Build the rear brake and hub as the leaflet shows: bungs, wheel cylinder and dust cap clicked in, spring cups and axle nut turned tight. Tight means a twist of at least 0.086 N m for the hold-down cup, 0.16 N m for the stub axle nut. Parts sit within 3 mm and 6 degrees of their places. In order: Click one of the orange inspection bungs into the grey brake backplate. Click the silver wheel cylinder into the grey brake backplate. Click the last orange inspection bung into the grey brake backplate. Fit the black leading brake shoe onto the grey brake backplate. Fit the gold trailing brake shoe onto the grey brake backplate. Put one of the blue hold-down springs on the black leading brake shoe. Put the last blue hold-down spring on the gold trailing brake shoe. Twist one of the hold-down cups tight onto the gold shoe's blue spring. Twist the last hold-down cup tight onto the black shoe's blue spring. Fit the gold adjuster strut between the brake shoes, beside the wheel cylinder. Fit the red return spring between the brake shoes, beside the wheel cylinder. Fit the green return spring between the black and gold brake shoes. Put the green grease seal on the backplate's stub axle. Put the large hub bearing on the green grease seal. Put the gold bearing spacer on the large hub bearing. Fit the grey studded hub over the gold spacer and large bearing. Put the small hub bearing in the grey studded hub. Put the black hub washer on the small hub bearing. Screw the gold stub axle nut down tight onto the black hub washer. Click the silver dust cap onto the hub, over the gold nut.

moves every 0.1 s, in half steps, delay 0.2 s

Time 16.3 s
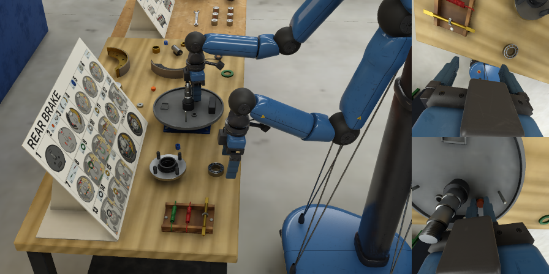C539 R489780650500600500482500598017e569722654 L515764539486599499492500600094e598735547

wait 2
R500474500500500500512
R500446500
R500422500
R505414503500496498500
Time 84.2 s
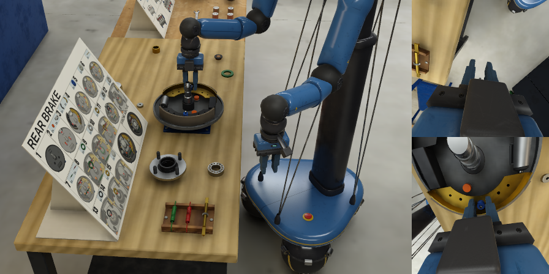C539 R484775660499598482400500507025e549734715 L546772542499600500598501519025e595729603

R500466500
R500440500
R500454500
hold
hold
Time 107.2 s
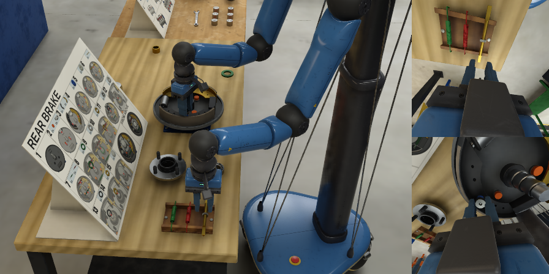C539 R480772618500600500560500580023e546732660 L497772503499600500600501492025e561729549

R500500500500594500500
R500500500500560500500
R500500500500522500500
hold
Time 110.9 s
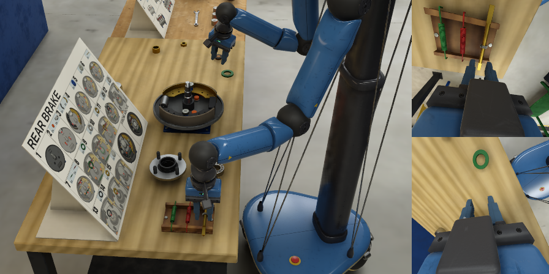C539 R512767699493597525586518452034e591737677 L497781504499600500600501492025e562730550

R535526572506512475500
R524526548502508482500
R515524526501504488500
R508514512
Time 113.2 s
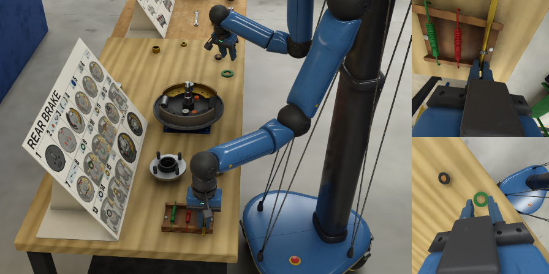C539 R522776718520594528582500443034e584738674 L497790503499600500600501492010e562730550

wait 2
L500478500
L499458506
L484452533
L467454566
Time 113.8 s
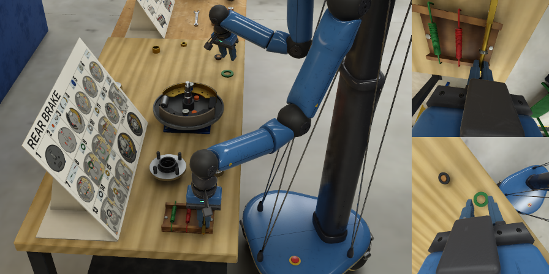C539 R522776718520594528582500443034e584738674 L497787503499600500600501492009e562730550

L454462594
L448470611
L451474618
L453474618
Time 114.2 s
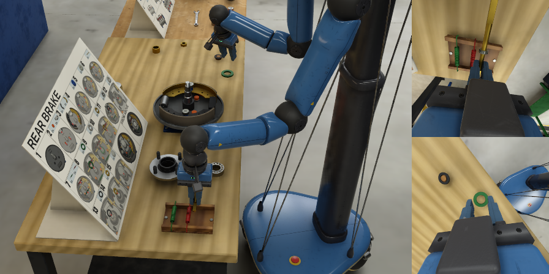C539 R522776718520594528582500443034e584738674 L489778519499600500600501492009e560730554

L459476620
L462474623
L464474623
L468474624
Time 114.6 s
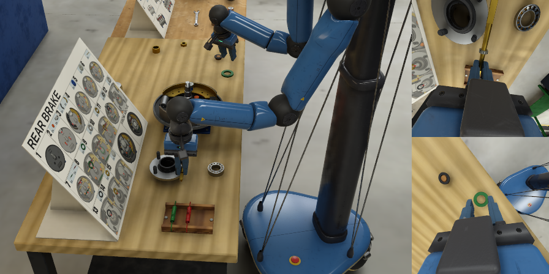C539 R522776718520594528582500443034e584738674 L479773546500600500600500492009e556730563

L474476625
L478476626
L482482627
L485490628
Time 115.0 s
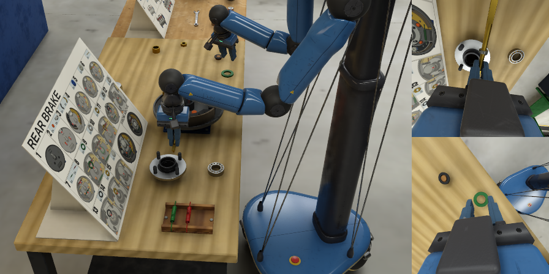C539 R522776718520594528582500443034e584738674 L473767573499600500600500492009e551728571

L489496629
L493498630
L498500629
L501500623
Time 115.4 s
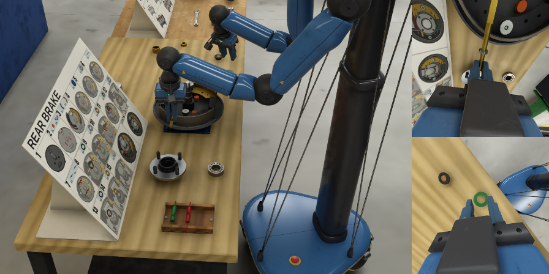C539 R522776718520594528582500443034e584738674 L470765602500600500600500492009e546725582

L505504606
L506512583
L504526548
L500534516
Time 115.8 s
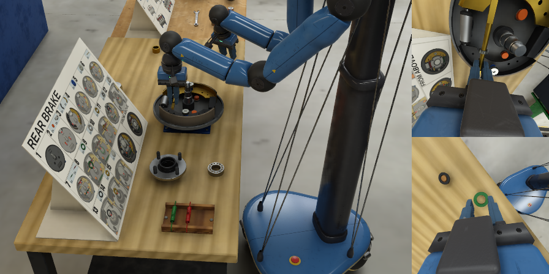C539 R522776718520594528582500443034e584738674 L470766627500600500600500492009e543720594

L502528502
L500516498
L500506498
hold
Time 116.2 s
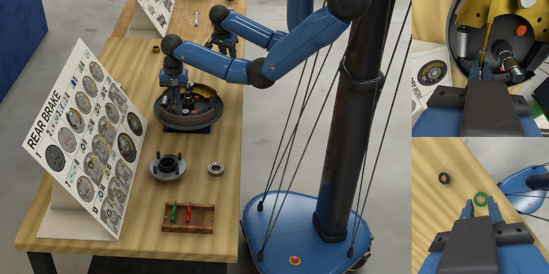C539 R522776718520594528582500443034e584738674 L471772631500600500600500492009e543719597

hold
hold
L500500500
hold
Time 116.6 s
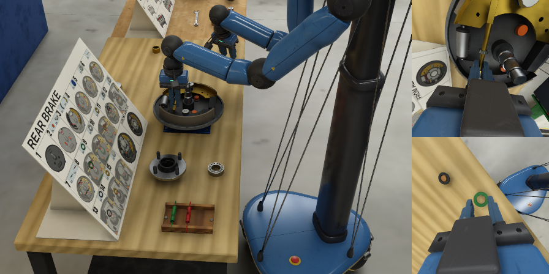C539 R522776718520594528582500443034e584738674 L471773631499600500600501492009e543719596

hold
L500498500
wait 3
L500500500
L498504500
L500508500
L500512498
hold
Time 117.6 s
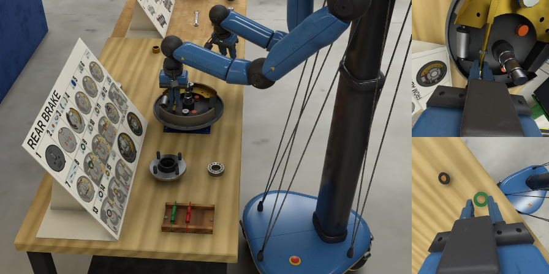C539 R522776718520594528582500443034e584738674 L470773631500600500600500492009e543719596

L500502500
hold
hold
hold
L500502500
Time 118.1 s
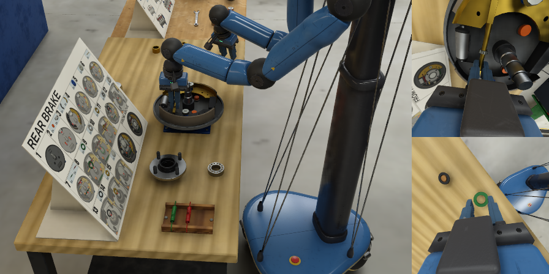C539 R522776718520594528582500443034e584738674 L470775631500600500600501492009e543719596

L500506500
L500508500
L500506500
hold
hold
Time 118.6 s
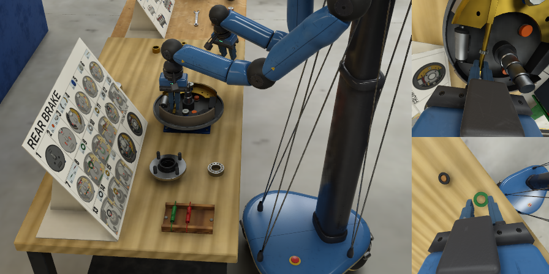C539 R522776718520594528582500443034e584738674 L470777631500600500600500492009e543719596

L500500500500500500510
L500498500500500500508
hold
hold
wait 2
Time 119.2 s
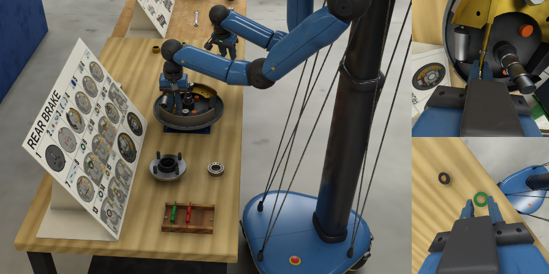C539 R522776718520594528582500443034e584738674 L470777631500600500600500492016e543719596

hold
L500484500
L500466500
L502448500
L502442500
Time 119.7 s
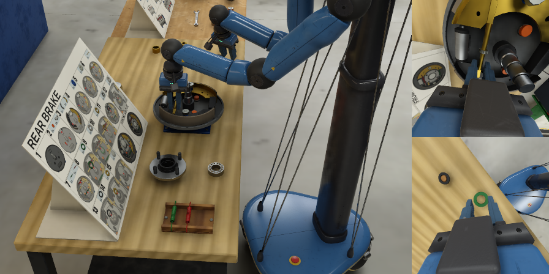C539 R522776718520594528582500443034e584738674 L470775631499600500600501492017e543719596

L502462500
hold
L500500500
hold
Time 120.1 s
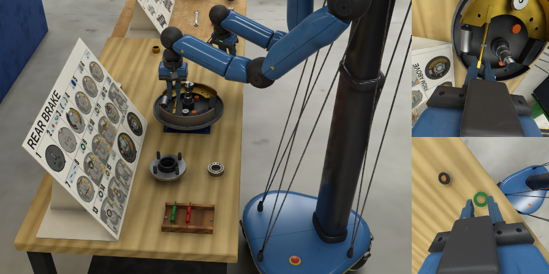C539 R522776718520594528582500443034e584738674 L470765631499600500600501492017e542719597

L501498496500498500540
L503488478500492500540
L506482454502482500540
L512492421504470501540
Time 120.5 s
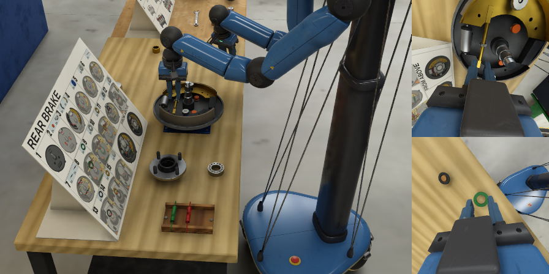C539 R522776718520594528582500443034e584738674 L470765631499600500600501493017e542719597

L516506391506458499540
L518516377508452500537
L517518373506452501500
L517518373506452501500
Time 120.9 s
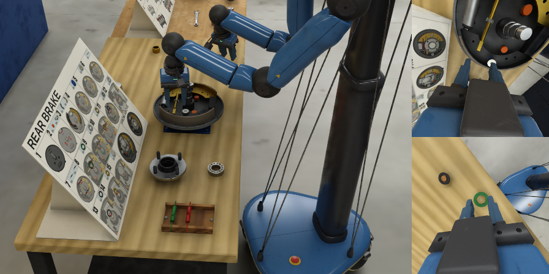C539 R522776718520594528582500443034e584738674 L473763615499600503599501514052e547724588

L515518372505450503500
L515520372505450503500
L517520373503450503500
L517520373503450503500
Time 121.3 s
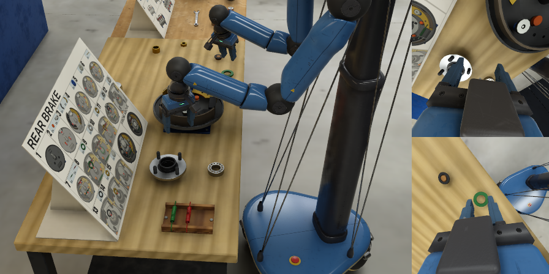C539 R522776718520594528582500443034e584738674 L476767586495600508587500550074e556730575

L515518372503450505500
L515518370503450507500
L515520370503450505500
L515518372501452504500
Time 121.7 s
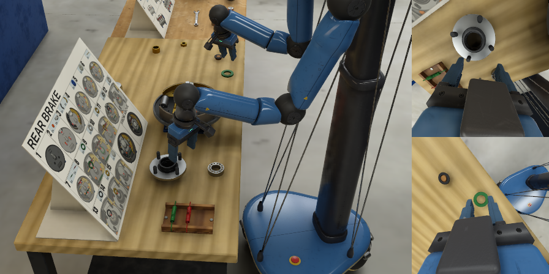C539 R522776718520594528582500443034e584738674 L479772558489599509562500579074e562733567

L513516378501454506500
L513518390501458506500
L511518408499464504500
L507520434499474504500
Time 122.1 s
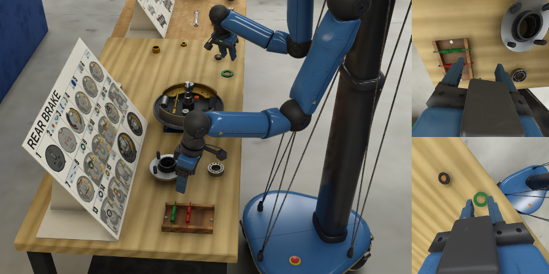C539 R522776718520594528582500443034e584738674 L483776530482598506529499596074e565733559

L503522458500484502500
L501518480
L500512492498498502500
hold
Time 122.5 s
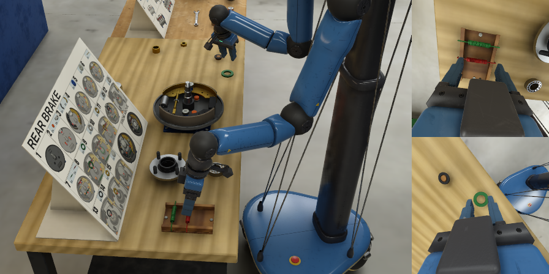C539 R522776718520594528582500443034e584738674 L485781515479598503508499600074e565732555

hold
hold
hold
L500520500
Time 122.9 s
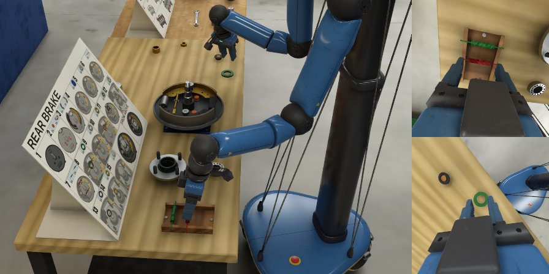C539 R522776718520594528582500443034e584738674 L485782514478598502507500600074e565732555

L500536500
L500534500
L500520500
L500508500
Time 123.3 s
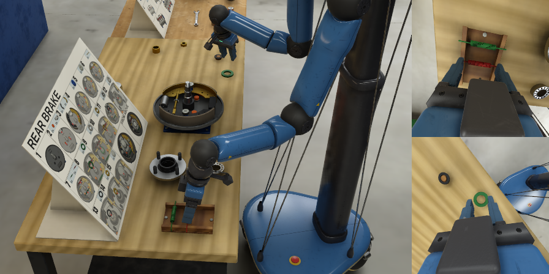C539 R522776718520594528582500443034e584738674 L485787514479598502508500600074e565732555

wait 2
L502500500500500500460
L500500500500500500460
L500500500500500500460
hold
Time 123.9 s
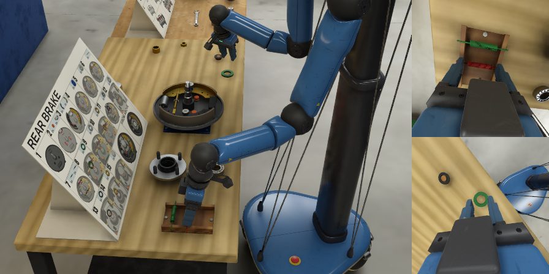C539 R522776718520594528582500443034e584738674 L485789514478598501508500600074e565732555

L500498500500500500460
L500498500500500500460
L500498500500500500490
L500500500500500500490
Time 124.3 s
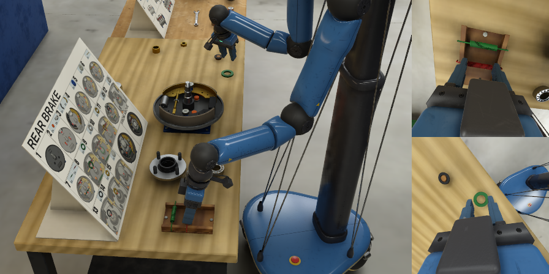C539 R522776718520594528582500443034e584738674 L485789514478598502508500600059e565732555

L500500500500500500490
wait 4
L500476500
L501454506
L495446540
L489448577
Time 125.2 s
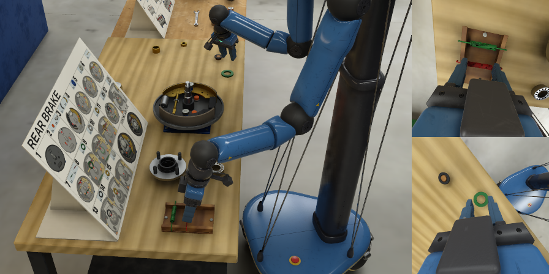C539 R522776718520594528582500443034e584738674 L485786514478598501508500600059e565732555

L484452607
L480460625
L480468633
L480474633
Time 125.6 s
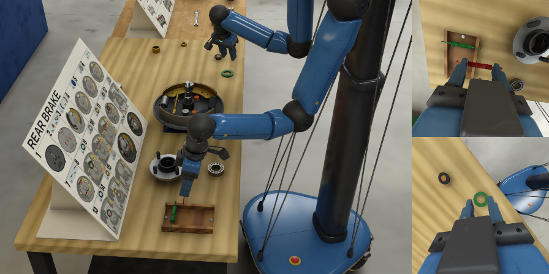C539 R522776718520594528582500443034e584738674 L482775532478598501507501600059e567734560

L480478633
L480480635
L478480634
L478480634
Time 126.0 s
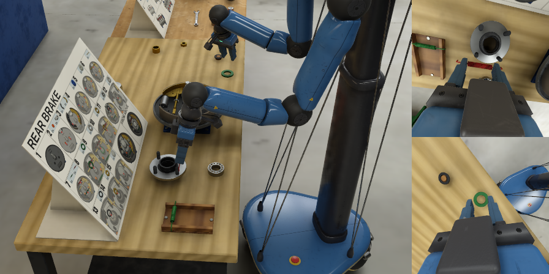C539 R522776718520594528582500443034e584738674 L478769561479598501507501600059e567734568

L480480635
L480482635
L478490634
L477496636
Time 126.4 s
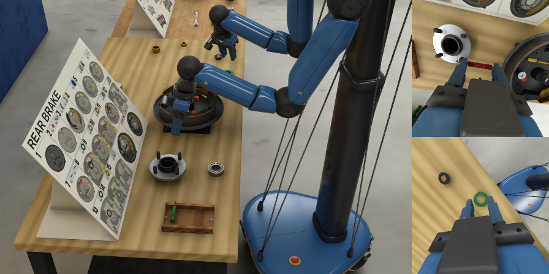C539 R522776718520594528582500443034e584738674 L473765591479598501507501600059e562733576

L480498635
L481498631
L481498619
L483502601
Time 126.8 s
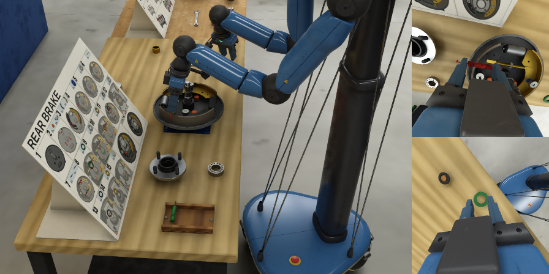C539 R522776718520594528582500443034e584738674 L469764620479598501507501600059e553728588

L488514569
L493522539
L496520516
L499514504
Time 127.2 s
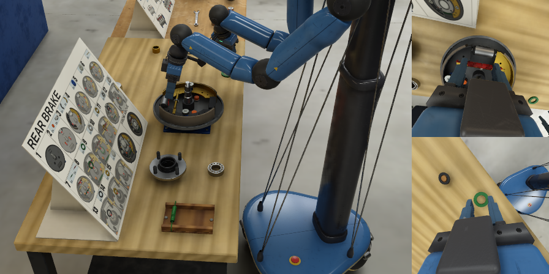C539 R522776718520594528582500443034e584738674 L466766639479598501508501600059e547721599

L500508500
hold
hold
hold
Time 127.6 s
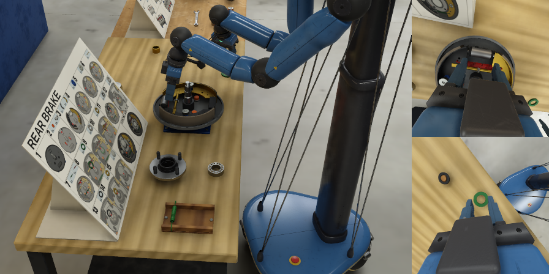C539 R522776718520594528582500443034e584738674 L465769641479598502508500600059e547721600

hold
hold
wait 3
L502512500
L502524498500502500500
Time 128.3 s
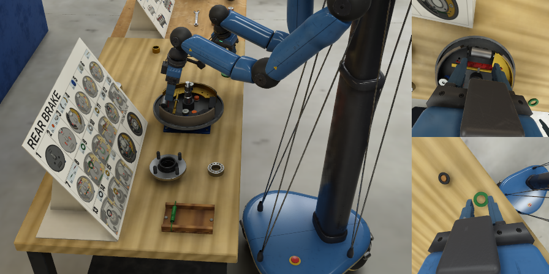C539 R522776718520594528582500443034e584738674 L465769640479598502508500600059e547721599

L502526498
L500520498
L500510500
hold
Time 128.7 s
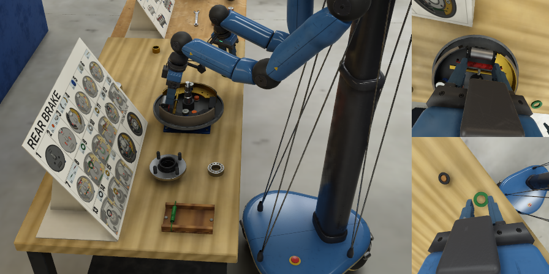C539 R522776718520594528582500443034e584738674 L466773640479598502509500600059e547721599

hold
L500502500
L500504500
L500508500
L500510500
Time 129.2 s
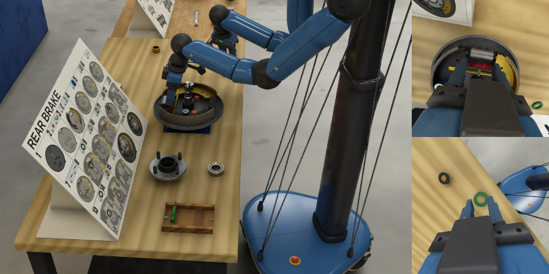C539 R522776718520594528582500443034e584738674 L466774640479598502508500600059e547721599

hold
hold
L500500500500500500510
L500500500500500498507
